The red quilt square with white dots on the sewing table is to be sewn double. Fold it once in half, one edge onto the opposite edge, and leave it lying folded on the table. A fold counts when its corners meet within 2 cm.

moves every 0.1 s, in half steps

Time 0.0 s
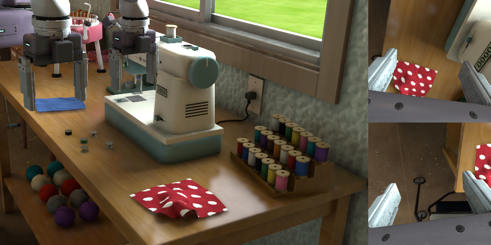C520 R442575475500600500575500566094e394468484 L472584541499600500575501566094e442464548

R496498500 L498498500
R485498491 L499502490500494500500
R470498476 L502506476500486500500
R455498461 L505510461500480500500
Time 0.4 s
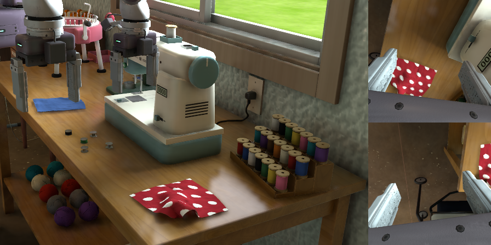C520 R438575472500600500575500566094e393467482 L472586537499600500570501571094e443465546

R444500452 L506512451500474498500
R438498447 L510514445500470498500
R431498443 L511518441498466500500
R429498441 L511520439498464500500
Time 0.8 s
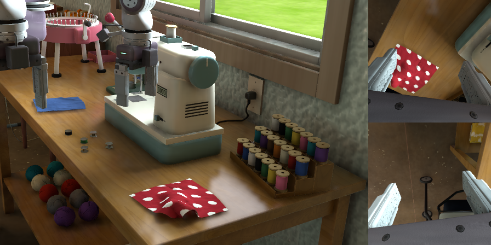C520 R424575460500600500575499566094e386463476 L475590525499600501551500586094e446469539

R429498443 L513518437498464498500
R436498447 L513516437498466498500
R444500454 L511518439498466498500
R455498461 L511518439498464500500
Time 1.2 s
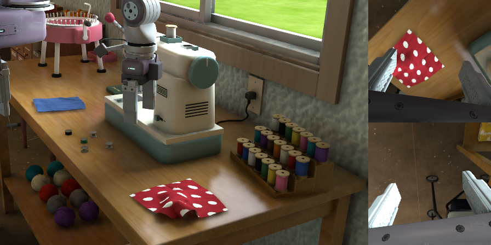C520 R411575449501600500575499566094e379460469 L478594512499600501527499596094e449475530

R463498469 L511518439498464500500
R475498482 L513518439498464498500
L513518439498466498500
L512516443498468500500
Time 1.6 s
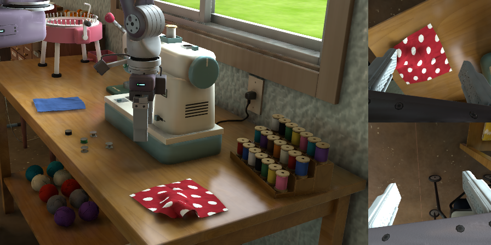C520 R407575446500600500575500566094e376459466 L481599498499600501500499600094e451481522

L510514449498470500500
L509512457498476498500
R498500500 L505508465498482498500
L502504480500488498500
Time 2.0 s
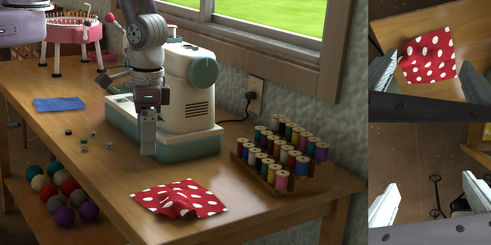C520 R408575446500600500575500566094e376459467 L483601489500600500483500599094e452487517

R498498500
L500498500498500500500
L500498500498500500500
hold
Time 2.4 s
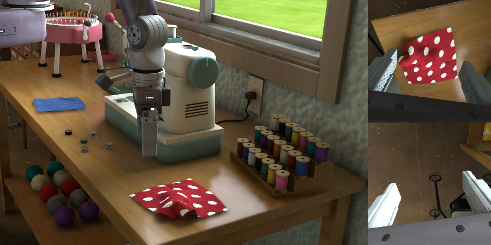C520 R408575446500600500575500566094e376459466 L483602489500600500482500598094e452487516

hold
L496498502
R496498502 L496496502
hold
hold
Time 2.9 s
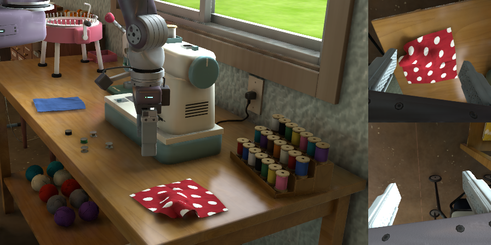C520 R407575446500600500575500566094e376459467 L483601489500600500482500598094e452487516

R498498500
hold
L500500502500500500496
L510510505500498500500
L523520508500496500494
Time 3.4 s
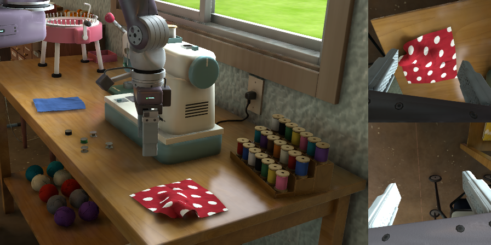C520 R407575446500600500575500566094e376459467 L484602489500600500482500598090e453488516

L533526511500496500500
L537530513500494500492
L541534513500494498500
L545538515500494498491
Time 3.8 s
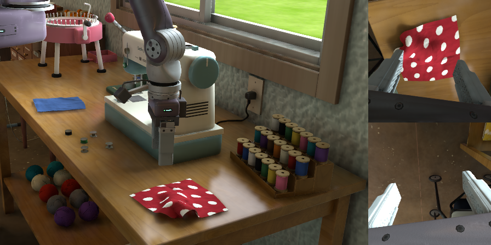C520 R407575446500600500575500566094e376459467 L492609492500600500478500598076e459496517

L551542516500492498500
L556546518500492498492
L556546520500492498500
L554544518500492498493
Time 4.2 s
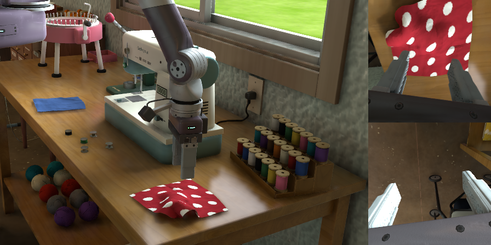C520 R407575446500600500575500566094e376459467 L504620495500600500472500596059e466509519

L547540514500492498500
L541538513500494498500
L527540508
L514540505
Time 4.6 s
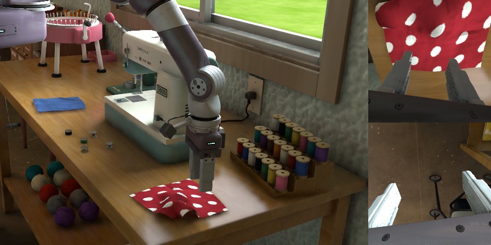C520 R407575446500600500575500566094e376459467 L513629498499600500468499595052e470522522

L504536502
L500530500
L498524500
L498518500
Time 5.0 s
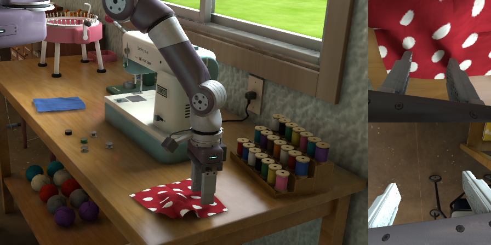C520 R407575446500600500575500566094e376459467 L514636498500600501468499595052e470531522

L496508500
L496500500498498500497
L496502500498498500496
L498502500500500500500
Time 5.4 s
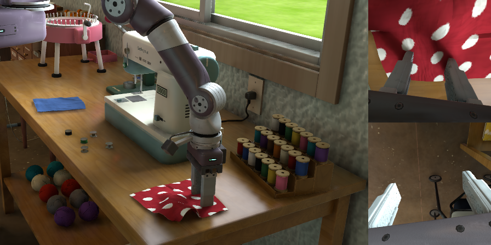C520 R407575446500600500575500566094e376459467 L514637498500600500467500595048e470532522

hold
hold
L498502504498500500503
L504502522
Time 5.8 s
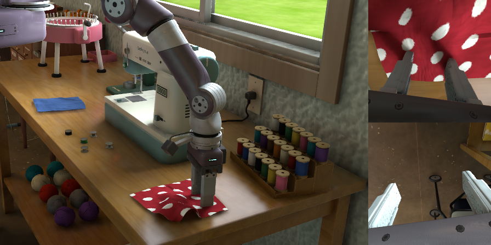C520 R407575446500600500575500566094e376459466 L514637498500600500468500595048e470532522

L509502539500500500504
L510502549
L510502551
L512502553
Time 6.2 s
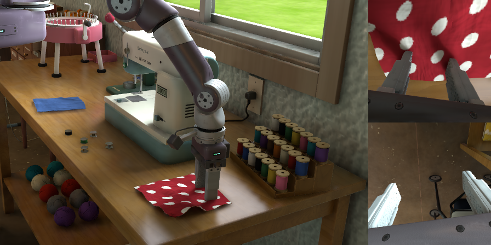C520 R407575446500600500575500566094e376459467 L517637507500600500468500595052e472530527

L512502553
L510502551500500500503
L510500547500500500503
L504484532500500500497
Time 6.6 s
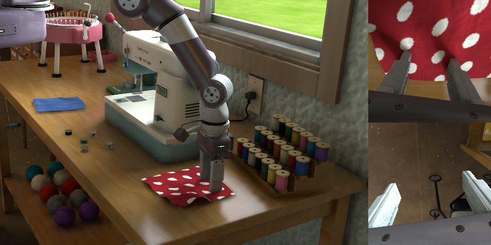C520 R407575446500600500575500566094e376459466 L520637517500600500468500595054e475530533

L497466512500500500503
L486446497
L473436488500498500515
L458432481500496500500
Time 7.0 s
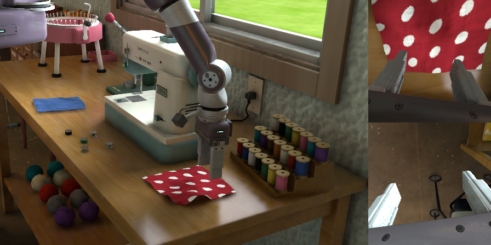C520 R408575446500600500575500566094e376459467 L518628518500600500467500594066e474517533

L444432476500496500509
L436432473500496500500
L434432471500496502508e457428483
Re500500498 L434432473500496502500e457432485
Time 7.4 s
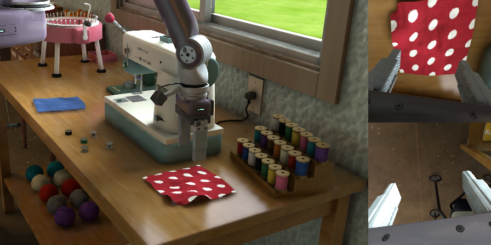C520 R407575446500600500575500566094e376459466 L506613512501600500464501593083e467500530

L436434473500496502507
L442440474500496502500
L448448478500496502504
L459458483
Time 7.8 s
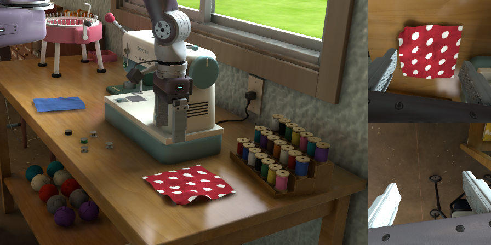C520 R407575446500600500575500566094e376459466 L494601507501600500462501592094e458486527

L467466487500498502500
L479480492
L492492499
hold
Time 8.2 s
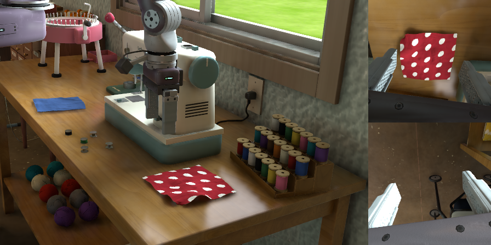C520 R407575446500600500575500566094e376459466 L489596505500600500461500592094e455482527

hold
L512516505500498500493
L527536510500496500483
L537550513500494500500
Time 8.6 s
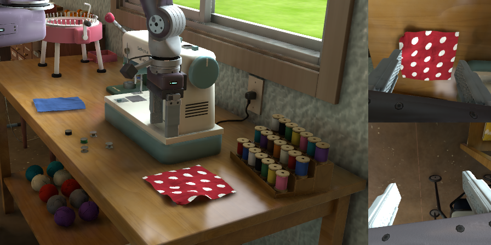C520 R407575446500600500575500566094e376459466 L492600506500600500459500591077e458486527

L545558513500494500487
L551566516500492500500
L555570516500492498488
L556570518500492496500
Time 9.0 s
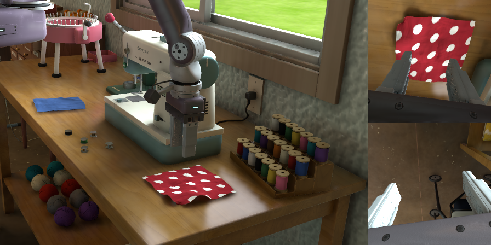C520 R408575446500600500575500566094e376459466 L504614509499600500454499589052e466501527

L551568516500492498493
L543564513500492498500
L533560511
L519552507
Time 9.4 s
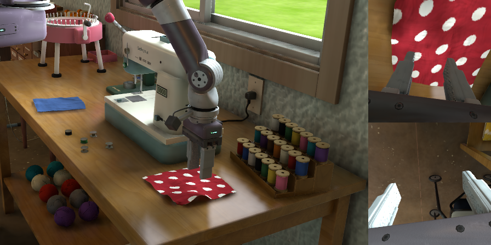C520 R408575446500600500575500566094e376459467 L513629512499600501450499587045e472519529

L508544503498498498500
L502534502
L500524502500500498500
L507512511500502498500
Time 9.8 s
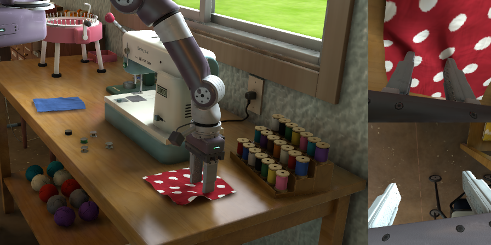C520 R407575446500600500575500566094e376459467 L515637512499600500449500586045e472527530

L514502525500504498500
L518502531500506498500
L519502533500508500503
L517502533500506500503
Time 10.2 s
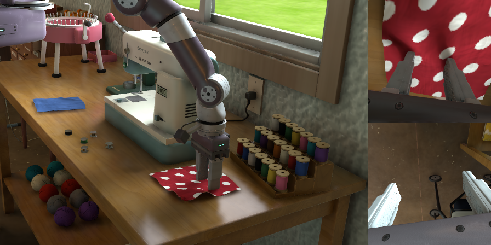C520 R407575446500600500575500566094e376459466 L519637518500600500453500588047e474529534

L514500531500506500500
L508482519
L498460506502502498506
L484438497502502498500
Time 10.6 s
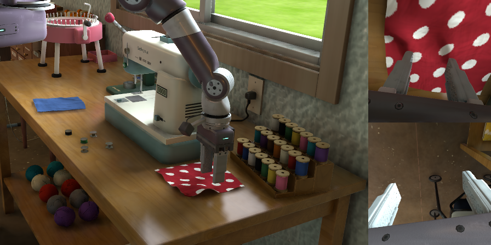C520 R408575446500600500575500566094e376459466 L521634522500600500455500590053e475525536

L465428493500506500513
L447422488500508500500
L433418485500510502512
L427418484500512502500
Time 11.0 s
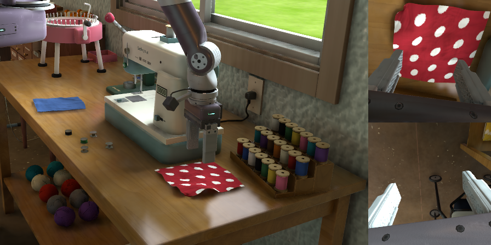C520 R407575446500600500575500566094e376459466 L511618520501600500460501592078e471504534

L427420484500512502510
L433428485500510502500
L441436487500510502506
L451448490500508502500
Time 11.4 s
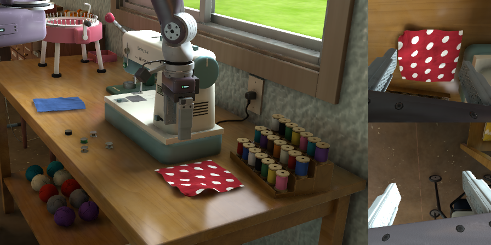C520 R407575446500600500575500566094e376459466 L497602516501600500468501595094e461486533

L461458493500506502500
L478476496
hold
hold
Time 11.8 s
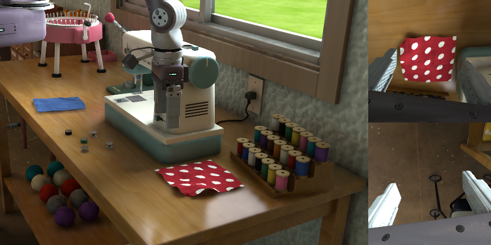C520 R407575446500600500575500566094e376459466 L492597515501600500471501596094e457481532

hold
L498506500500508500497
L500514500500518500493
L500518500500524500500
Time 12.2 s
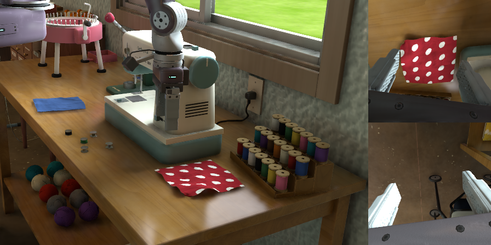C520 R407575446500600500575500566094e376459466 L493599515500600500477500597087e458482532

L500520500500526500495
L500526500500528500500
L502528500498532500494
L502530500498536500500
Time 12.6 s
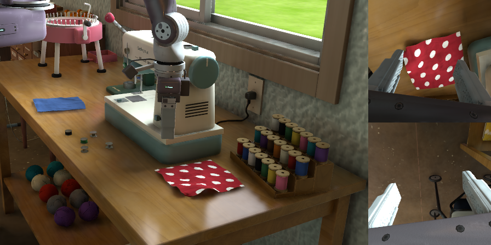C520 R407575446500600500575500566094e376459466 L493604515499600499498501600076e460487531

L502530500500536500495
Re500500500 L500530500500536500500e504534498
L500530498498536500494
L500530500498536500500
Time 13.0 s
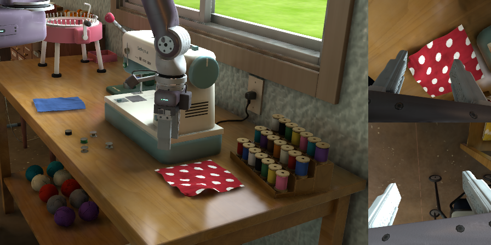C520 R407575446500600500575500566094e376459467 L494612515498600499526502597065e462494531

L502532500498538498494
L502532500498536498500
L500530500500536500495
L502530500500536500500
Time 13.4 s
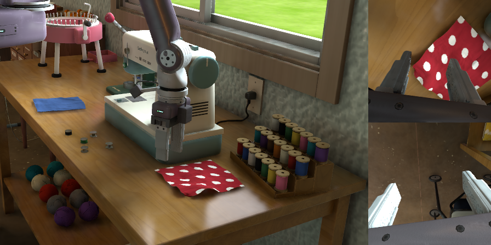C520 R407575446500600500575500566094e376459467 L495619515498600498552503585054e464501531

L502532500498536500494
L500530500498536498500
L500528500500536498496
L500526500500532500500
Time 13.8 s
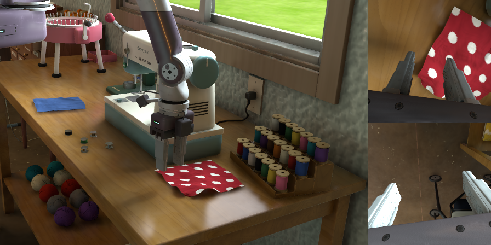C520 R407575446500600500575500566094e376459467 L495626515497600498573504568044e466508530

L500524500498528500497
L502522500498526498500
L500520502500522500500
L500522500500516500500
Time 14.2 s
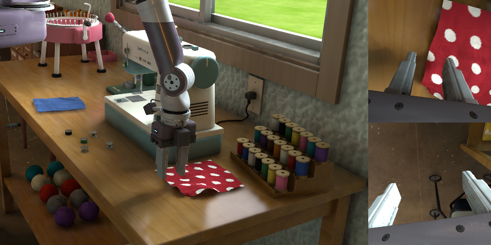C520 R407575446500600500575500566094e376459467 L496632515496600498585505552041e467513530

L498524500500512498500
L498522500500508498500
L496518500500502500497
L492510497500500500497
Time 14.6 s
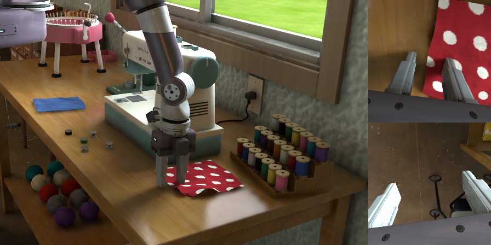C520 R407575446500600500575500566094e376459467 L496637515496600498588504547038e467518530

L483504493
L473504486500498500500
L462504481
L454504476498498502500
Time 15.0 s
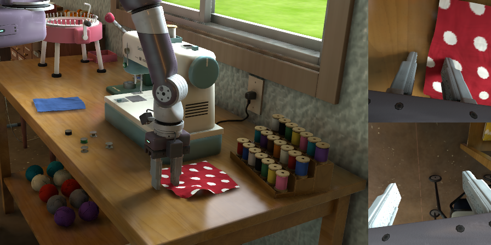C520 R407575446500600500575500566094e376459466 L492637512497600499588503547038e465517527

L446504470
L439504467498496502500
L435504463
L433504463498496504500
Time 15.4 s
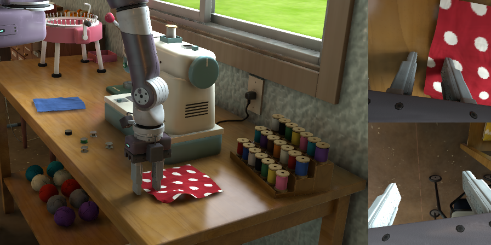C520 R407575446500600500575500566094e376459466 L481637505498600498587503549038e460515521

L433504465498496504500
L439504469
L448504472498498502500
L458504477
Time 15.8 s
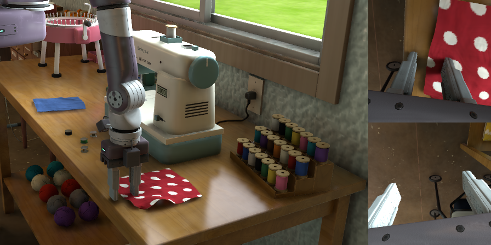C520 R407575446500600500575500566094e376459466 L469637498498600498586503550038e454513514

L467504485500498504500
L479504492
L490504497498498502500
hold
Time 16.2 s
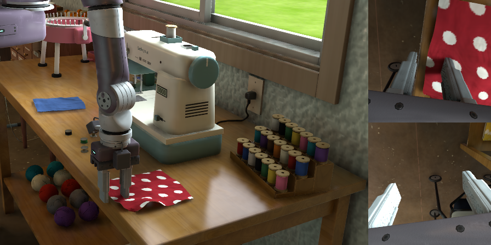C520 R407575446500600500575500566094e376459466 L465637496497600498586503551039e451513512

hold
L490506499506500494500e485506489
L481508493511500485500e466508475
Re500500498 L479508492514500479500e445518484
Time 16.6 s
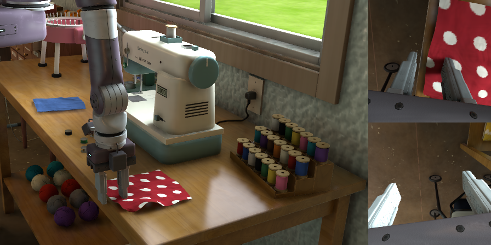C520 R407575446500600500575500566094e376459466 L464637495503600503586496551039e448513509

Re502500500 L484510495514498475500e434528499
L488510497514498473500
L490510499516500473500
L492510499516500473500
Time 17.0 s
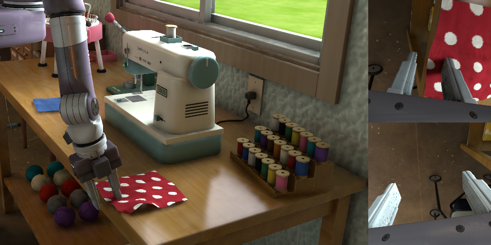C520 R407575446500600500575500566094e376459466 L462638494523596514583472549039e434519509

L492508497516498473500
L490508497516498473500
L492508499514500473500
L492508499514500473500
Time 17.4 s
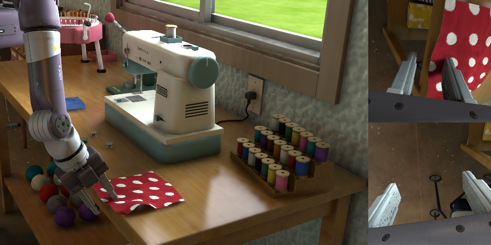C520 R407575446500600500575500566094e376459466 L461640493543586526574450544039e424527506

L492508499516500475500
L492508499516500475500
Re502500500 L494506498514500475490e474544478
L496502500507500485500
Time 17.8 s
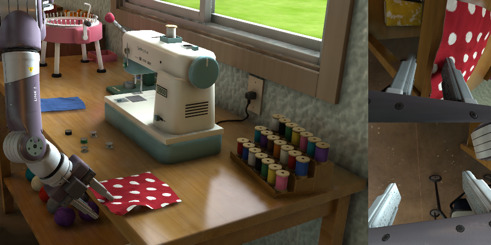C520 R407575446500600500575500566094e376459466 L460640493559572536562431537037e418537502

L498500502502500496484e499502488
L502500506
L504496506498500502490
L504492506498500502490
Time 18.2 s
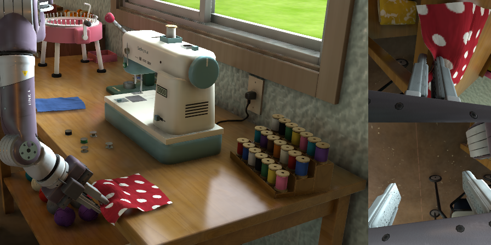C520 R407575445500600500575500566094e376459466 L460639492561570537560429536011e417536500

L502492506
L500494504e501498508
Le497506514
L500496500500500500495e497510516
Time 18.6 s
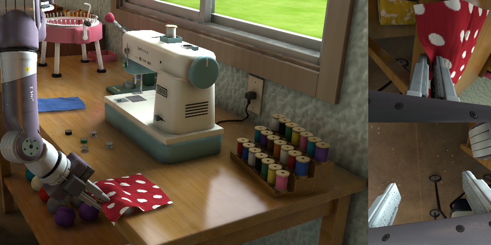C520 R407575446500600500575500566094e376459466 L460638493560571536561429536011e417536502

L500492502500500500495e497504512
L500486502500500500495e499496508
L498488500e498494502
Re498504500 L496492500e500492496
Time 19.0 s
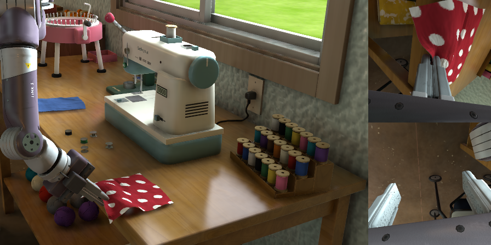C520 R407575446500600500575500566094e377458466 L460636493560571536561429536002e417535504

L496494500495500508500
L498492500487500519500
L500492502484500527500
L502494504482500529500
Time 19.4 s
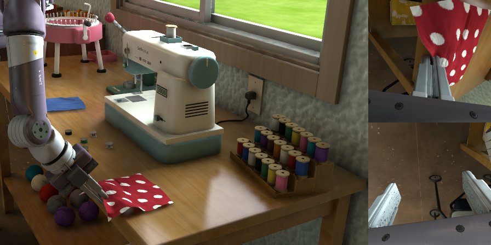C520 R407575445500600500575500566094e376459466 L460635493551580531569440541002e420528506

L504494504482500527500
L504496504482500527500
L502496504484498529500
L504494504484500529500
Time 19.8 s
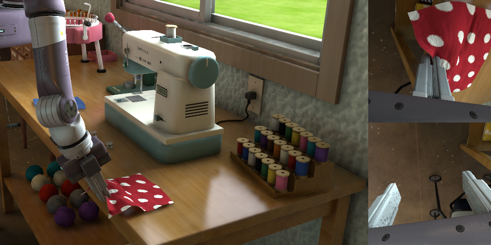C520 R407575446500600500575500566094e376459466 L460635493532593520579462548002e428519510

L506494506482500529500
L507494508482500527500
L506492506482500527500
L507492508484500529500
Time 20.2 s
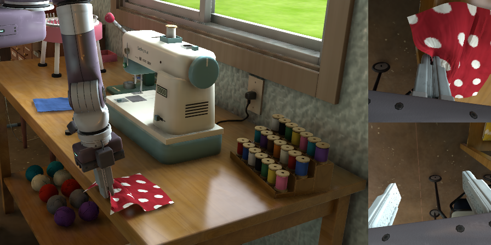C520 R407575446500600500575500566094e376459466 L462633494512599507585487551002e439512511

L511490509484500529500e571476506
L515486511484500527500e554488530
L515482513484502525500e541496541
L519476513482502525500
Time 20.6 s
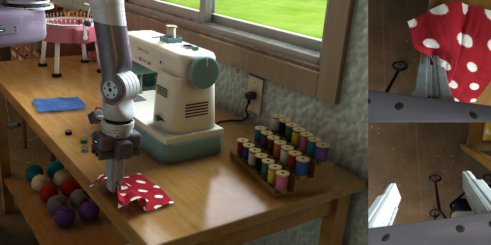C520 R407575446500600500575500566094e376459466 L465631496491600495585510552002e452508516

L523472514487500519500
L525470516495500508500
L517480513
hold
